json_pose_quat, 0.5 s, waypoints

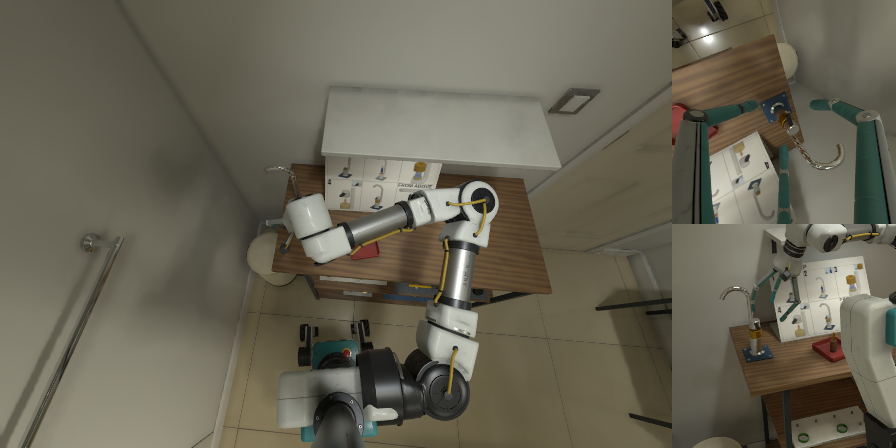R 489 106 223, 35 26 -90, 77 46 43, 90, tips 0 -51 200, 44 26 199, -45 26 200. Camera 155 -9 947, 41 -2 -91, -7 -100 0
{"arm": {"position": [0.489, 0.106, 0.223], "rotation": [0.094, 0.476, 0.851, 0.203], "gripper": 0.090, "thumb": [0.000, -0.051, 0.200], "index": [0.044, 0.026, 0.199], "middle": [-0.045, 0.026, 0.200]}}

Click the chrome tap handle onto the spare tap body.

{"done": true}
